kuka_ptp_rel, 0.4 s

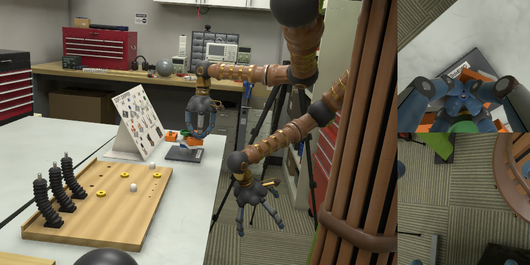R joints 4 36 -106 79 35 -103 -6, 360 16 620, 5 -52 -85, -13 84 -52, 195, tips 0 -110 179, 109 0 179, 0 109 179, -109 0 179. L joints -58 62 93 90 -62 -87 -63, 692 119 861, 0 0 -100, -87 49 0, 8, tips 0 14 178, 14 0 178, 0 -14 177, -13 0 178. Torso joints 413. Base. Camera -601 907 1311, 82 -50 -28, -50 -86 7

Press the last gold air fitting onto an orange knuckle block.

R: PTP_REL {A1 -0.03, A2 0.03, A3 0.06, A4 -0.08, A5 0.06, A6 0.03, A7 -0.10}
L: PTP_REL {A1 0.19, A2 -0.47, A3 0.21, A4 -0.68, A5 0.41, A6 0.44, A7 0.29}
L: GRIP(0.0)
